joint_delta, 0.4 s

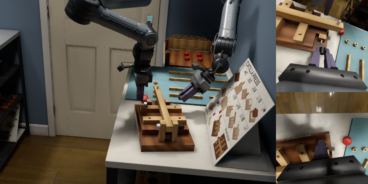R joints 81 23 -114 108 -66 -16 110, 363 -94 83, 0 0 -100, -89 45 0, 0. L joints 82 29 -126 81 -28 37 -144, 443 83 83, -32 -61 -73, -90 43 4, 19. Torso joints 690. Base. Camera 1439 -830 759, -74 50 -45, 54 84 5

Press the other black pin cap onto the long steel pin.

R461486485453533477465500 L452469502449536505476481 B500500500
